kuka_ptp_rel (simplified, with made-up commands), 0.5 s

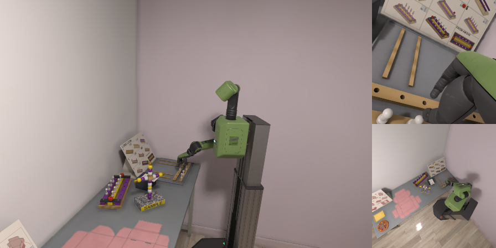R joints -36 47 140 -79 73, 303 -327 91, 3 -1 -100, 81 -59 3, 9, tips 15 30 124, 15 64 125, 6 43 74, -10 40 66. Torso joints 736. Base. Camera 461 1315 895, -10 -96 -26, -99 9 6

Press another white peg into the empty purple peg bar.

PTP_REL {A1 -2.96, A2 1.69, A3 -0.07, A4 3.15, A5 0.76}
GRIP(9.4)
